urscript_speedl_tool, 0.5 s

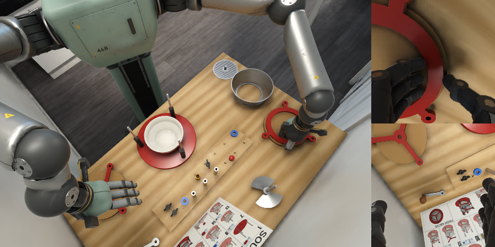R -246 589 51, 0 100 0, 93 0 37, 126, tips 0 -75 145, 23 74 147, 0 74 147, -23 74 147. L 349 844 314, 0 100 0, -31 0 -95, 25, tips 0 22 145, 23 -20 147, 0 -20 147, -23 -20 146. Base. Camera 873, -6 90 43, 100 7 0

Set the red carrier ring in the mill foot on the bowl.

speedl(in_tool([0.001, 0.000, 0.000, 0.00, 0.00, 0.00]), a=5) # right
rq_move(0) # right
set_thumb([0.000, 0.000, 0.000]) # right
set_index([0.000, 0.000, 0.000]) # right
set_middle([0.000, 0.000, 0.000]) # right
set_ring([0.000, 0.000, 0.000]) # right
speedl(in_tool([-0.001, 0.000, -0.003, 0.00, 0.00, 0.00]), a=5) # left
rq_move(255) # left
set_thumb([0.000, -0.058, -0.038]) # left
set_index([0.000, 0.034, -0.018]) # left
set_middle([0.000, 0.028, -0.014]) # left
set_ring([0.000, 0.030, -0.017]) # left
set_base([0.000, 0.000, 0.000])
